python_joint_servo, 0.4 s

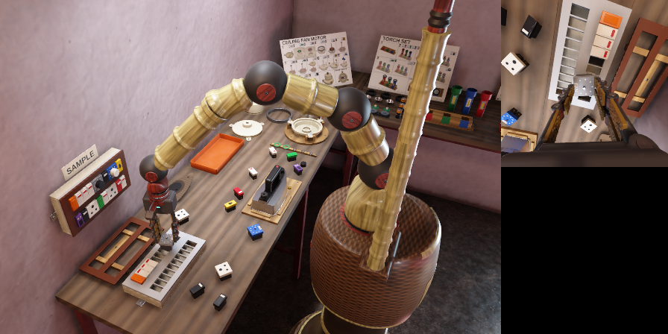R joints -26 32 28 76 -1 44 97, 622 282 111, 0 -1 -100, 95 32 -1, 43. Torso joints 262. Base. Camera -47 1026 1122, 35 -72 -61, -90 -44 0
arm.servo_j([-0.446, 0.553, 0.494, 1.320, -0.010, 0.775, 1.697])
arm.gripper.move(0.043)
torso.move(0.262)
base.move(0.000, 0.000, 0.000)

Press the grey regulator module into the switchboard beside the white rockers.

arm.servo_j([-0.486, 0.638, 0.466, 1.231, 0.002, 0.796, 2.047])
arm.gripper.move(0.033)
